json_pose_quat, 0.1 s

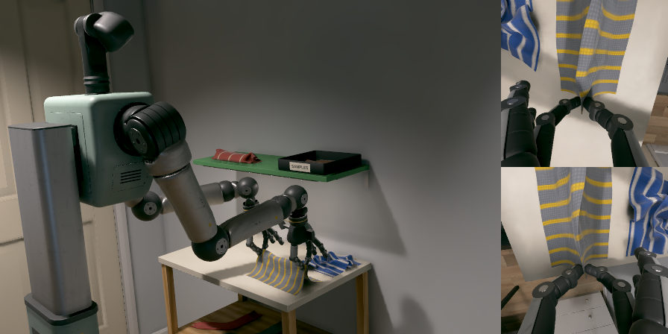R 610 -187 81, 15 5 -99, 99 -2 15, 0, tips 0 -10 145, 23 81 144, 0 7 147, -23 83 143. L 618 28 78, 12 -6 -99, -99 4 -12, 0, tips 0 6 146, 23 -86 142, 0 -11 148, -23 -84 143. Base. Camera -576 -1282 701, 66 73 -18, 74 -67 -6
{"right": {"position": [0.610, -0.187, 0.081], "rotation": [0.035, 0.710, 0.700, 0.069], "gripper": 0.000, "thumb": [0.000, -0.010, 0.145], "index": [0.023, 0.081, 0.144], "middle": [0.000, 0.007, 0.147], "ring": [-0.023, 0.083, 0.143]}, "left": {"position": [0.618, 0.028, 0.078], "rotation": [0.025, -0.689, 0.722, -0.063], "gripper": 0.000, "thumb": [0.000, 0.006, 0.146], "index": [0.023, -0.086, 0.142], "middle": [0.000, -0.011, 0.148], "ring": [-0.023, -0.084, 0.143]}, "base": [0.000, 0.000, 0.000]}

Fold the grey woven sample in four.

{"right": {"position": [0.617, -0.186, 0.095], "rotation": [0.050, 0.705, 0.702, 0.085], "thumb": [0.000, 0.012, 0.133], "index": [0.023, 0.077, 0.145], "middle": [0.000, -0.025, 0.127], "ring": [-0.023, 0.078, 0.145]}, "left": {"position": [0.623, 0.027, 0.092], "rotation": [0.044, -0.690, 0.718, -0.080], "thumb": [0.000, -0.016, 0.133], "index": [0.023, -0.083, 0.143], "middle": [0.000, 0.023, 0.128], "ring": [-0.023, -0.081, 0.144]}}
